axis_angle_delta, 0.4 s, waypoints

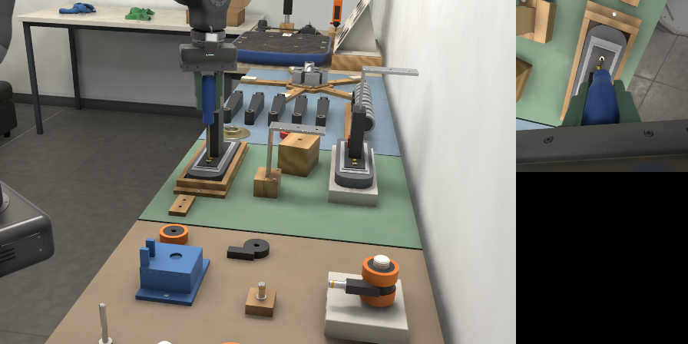R 541 -105 936, 0 0 -100, -85 52 0, 27. Base. Camera -200 -957 1267, 67 63 -40, 70 -72 3

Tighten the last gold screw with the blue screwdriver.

position: -0.1 0.0 0.6; rotation: -0.02 0.01 1.00 25.5; gripper: 0.0
base: 0.0 0.0 0.0
